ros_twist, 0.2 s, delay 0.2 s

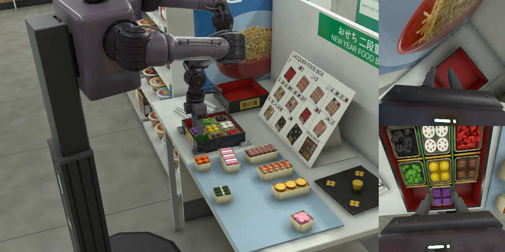R 379 12 57, 0 0 -100, -18 -98 0, 52. L 697 281 174, 26 19 -95, 57 -82 0, 30. Base. Camera -360 -1399 980, 39 78 -50, 88 -48 -6

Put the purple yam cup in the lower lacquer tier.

right_twist: {linear: {x: 0.003, y: -0.001, z: -0.001}, angular: {x: 0.00, y: 0.00, z: 0.00}}
right_gripper: {position: 0.058}
left_twist: {linear: {x: 0.000, y: 0.000, z: 0.000}, angular: {x: 0.00, y: 0.00, z: 0.00}}
left_gripper: {position: 0.030}
cmd_vel: {linear: {x: 0.000, y: 0.000}, angular: {z: 0.00}}
